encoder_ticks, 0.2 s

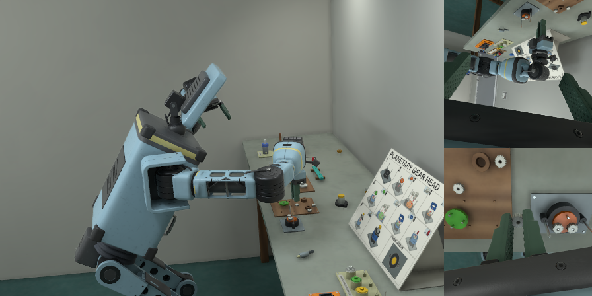R joints 121 31 -82 92 -91 96 58, 554 -145 884, 1 1 -100, 4 -100 -1, 13. L joints 117 58 -26 136 119 -81 13, 325 152 1154, 29 -73 -62, 95 29 11, 110. Torso joints 326. Base. Camera -54 -1865 1645, 18 94 -29, 97 -21 -8
3426,2405,1109,3098,1013,3138,2711,13,3385,2709,1758,3597,3398,1122,2192,110,326,0,0,2048

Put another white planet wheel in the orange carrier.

3431,2486,1116,3161,1031,3149,2771,0,3386,2708,1758,3596,3399,1121,2192,110,326,0,0,2048
